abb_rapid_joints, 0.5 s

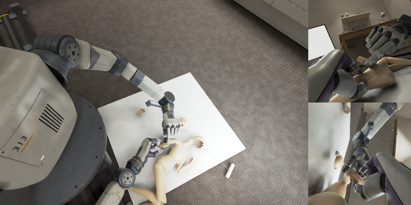R joints 27 22 -79 99 -27 -12 -7, 432 139 109, 82 40 -41, -36 91 18, 5, tips 15 33 123, 16 62 126, 7 45 62, -10 43 56, -22 42 51. L joints 9 40 -34 71 -27 65 70, 451 175 87, 14 -83 -53, -34 47 -82, 7, tips 16 -30 124, 15 -62 125, 6 -44 67, -9 -40 59, -21 -39 53. Torso joints 22. Base. Camera 428 -81 908, -9 47 -88, 97 24 3
T_ROB_R: MoveAbsJ [26.8,22.4,-78.5,98.9,-27.3,-11.8,-6.8], vmax, fine, tool0;
T_ROB_R: g_MoveTo 4.8;
T_ROB_R: Set_thumb [15.0,33.4,123.5];
T_ROB_R: Set_index [15.5,61.5,125.6];
T_ROB_R: Set_middle [6.8,44.8,62.4];
T_ROB_R: Set_ring [-9.8,43.2,56.2];
T_ROB_R: Set_little [-21.8,41.9,51.0];
T_ROB_L: MoveAbsJ [9.0,40.3,-33.8,71.0,-27.1,65.0,70.2], vmax, fine, tool0;
T_ROB_L: g_MoveTo 7.3;
T_ROB_L: Set_thumb [15.8,-30.3,124.0];
T_ROB_L: Set_index [15.3,-61.7,125.2];
T_ROB_L: Set_middle [6.3,-43.5,66.6];
T_ROB_L: Set_ring [-9.4,-40.0,58.5];
T_ROB_L: Set_little [-20.9,-39.1,53.1];
Set_torso [22.0];
Set_base [0.0,0.0,0.0];

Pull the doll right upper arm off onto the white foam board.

T_ROB_R: MoveAbsJ [29.2,22.2,-80.4,100.9,-25.3,-14.6,-6.9], vmax, fine, tool0;
T_ROB_R: g_MoveTo 0.0;
T_ROB_R: Set_thumb [20.0,64.4,109.4];
T_ROB_R: Set_index [22.2,27.4,108.6];
T_ROB_R: Set_middle [6.7,44.8,63.1];
T_ROB_R: Set_ring [-9.9,43.4,56.1];
T_ROB_R: Set_little [-21.5,42.1,51.7];
T_ROB_L: MoveAbsJ [7.0,41.9,-32.9,73.0,-26.2,65.1,69.7], vmax, fine, tool0;
T_ROB_L: g_MoveTo 0.0;
T_ROB_L: Set_thumb [19.5,-63.4,109.7];
T_ROB_L: Set_index [22.2,-29.3,109.2];
T_ROB_L: Set_middle [6.4,-44.6,62.9];
T_ROB_L: Set_ring [-10.4,-41.1,57.2];
T_ROB_L: Set_little [-20.8,-40.1,51.7];
